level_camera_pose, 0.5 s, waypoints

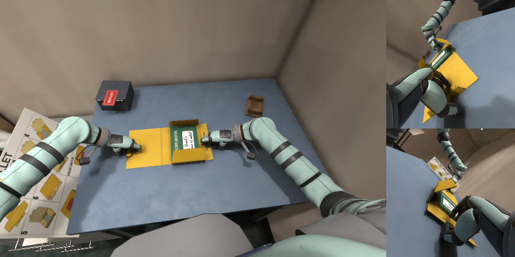R 71 603 336, -40 91 4, -91 -41 9, 7, tips 15 25 91, 15 52 92, 5 36 62. L -212 612 308, 9 100 2, -97 10 -23, 11, tips 15 -22 91, 15 -55 91, 5 -37 63. Base. Head -17 50. Camera 1391, 2 82 57, 100 -3 0
R518651334460591504409459509007t500500500i500500500m500500500 L447653327509600502403510477011t500500500i500500500m500500500 B500500500 E500500

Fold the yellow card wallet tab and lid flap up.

R516648334458591504410458509000t502507499m500500501 L448653327510600502403510477000t501494498m501500499 E501500
